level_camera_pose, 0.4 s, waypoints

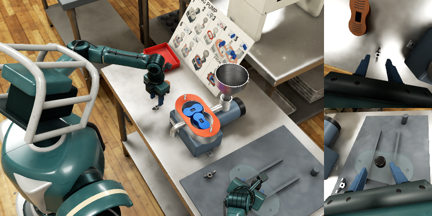R 312 1077 501, 42 71 57, 80 0 -60, 60. L -18 1112 918, 1 100 -1, 65 -1 -76, 42. Base. Camera 1172, 0 79 62, 100 0 0
R578769375542571557580500440060 L495778479501600499565499424042 B500500500

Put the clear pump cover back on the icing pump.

R579770374543570557579501439060 L496778479 B500501500
